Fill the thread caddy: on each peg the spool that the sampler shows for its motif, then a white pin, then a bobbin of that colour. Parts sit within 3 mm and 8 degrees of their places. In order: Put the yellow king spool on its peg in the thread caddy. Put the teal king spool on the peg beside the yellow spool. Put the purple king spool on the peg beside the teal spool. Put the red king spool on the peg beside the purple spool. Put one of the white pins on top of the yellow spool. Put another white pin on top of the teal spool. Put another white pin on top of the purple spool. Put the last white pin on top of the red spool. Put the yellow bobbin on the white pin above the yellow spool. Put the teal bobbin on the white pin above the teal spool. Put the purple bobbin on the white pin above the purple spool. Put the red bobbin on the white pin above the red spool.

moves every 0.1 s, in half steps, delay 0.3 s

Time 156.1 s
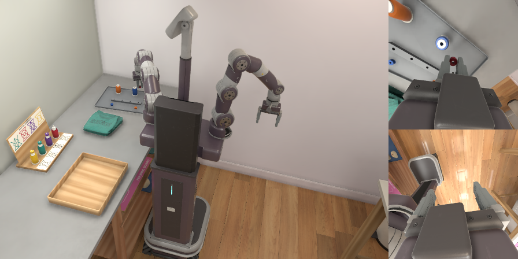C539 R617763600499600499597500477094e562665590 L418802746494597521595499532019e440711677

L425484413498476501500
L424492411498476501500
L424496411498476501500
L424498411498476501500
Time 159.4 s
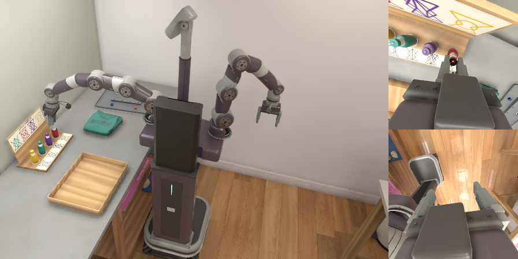C539 R616763600500600499597500477094e562665590 L310797621479598502507500600019e387718615

hold
hold
L501498502
hold
L503504501
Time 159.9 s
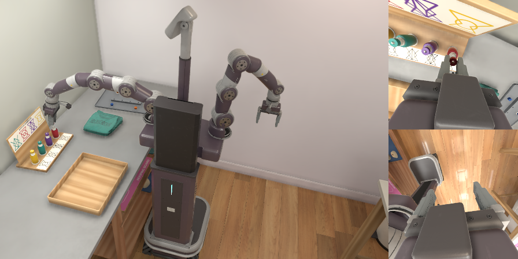C539 R616763600500600499597500477094e562665590 L310797621479598502507500600019e387718615

L504510500499500503500
L503512501
L503512501
L503512501
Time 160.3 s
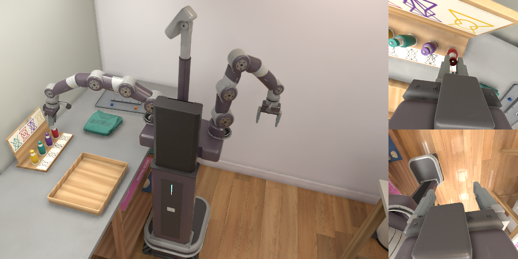C539 R616763600500600499597500477094e562665590 L310799621478598502507500600019e387718616

L503512501
L503512501
L502512499
L502508499
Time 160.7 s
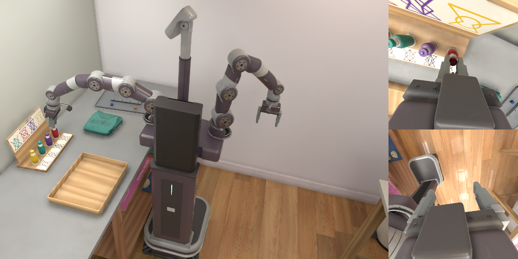C539 R616763600500600499597500477094e562665590 L310802621478598501507500600019e387720616

L501504502
hold
hold
hold
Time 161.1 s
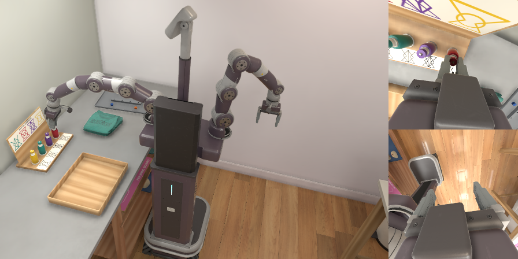C539 R616763600500600499597500477094e562665590 L310804621478598501507500600019e386721616

L502498499500500500514
hold
L503498501
hold
hold
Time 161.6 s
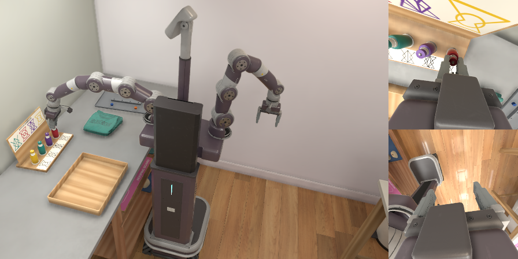C539 R616763600500600499597500477094e562665590 L310804621478598501507500600033e386721616

hold
L502472499
L503444501
L506414499
L512400498500500504500
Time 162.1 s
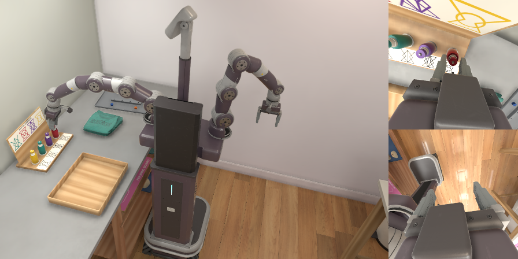C539 R616763600500600499597500477094e562665590 L310804621478598501507500600033e386721616

L529402495501500511500
L546420493501500515540
L551456493502500517540
L545492494501500515540
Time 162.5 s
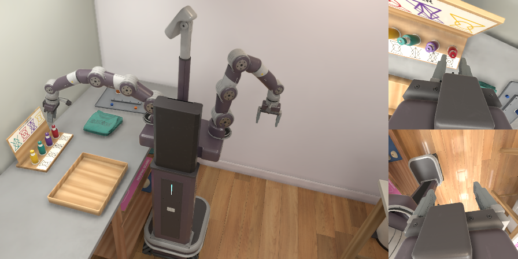C539 R616763600500600499597500477094e562665590 L312786621475597502507500600033e393705615

L527504495500500509531
L510502497
L503500501
hold
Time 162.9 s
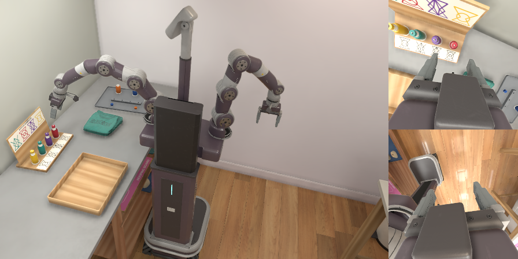C539 R616763600500600499597500477094e562665590 L321779619464593503507500600073e403693614

hold
hold
hold
hold
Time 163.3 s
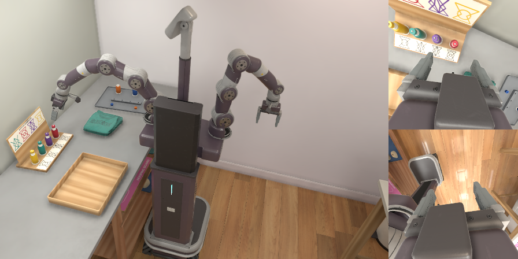C539 R616763600500600499597500477094e562665590 L321779619464593503507500600094e403693614

hold
hold
hold
hold
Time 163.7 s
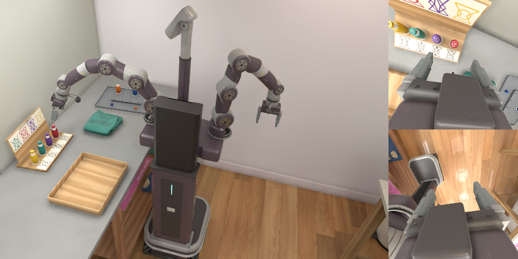C539 R616763600500600499597500477094e562665590 L321779619464593503507500600094e403693614

hold
hold
hold
hold
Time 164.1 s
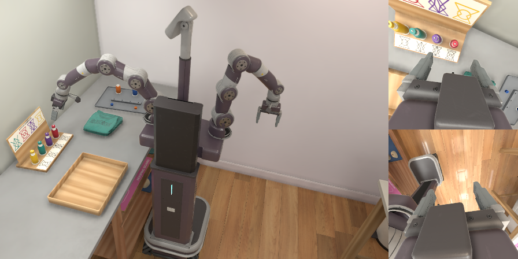C539 R616763600500600499597500477094e562665590 L321779619464593503507500600094e403693614

done
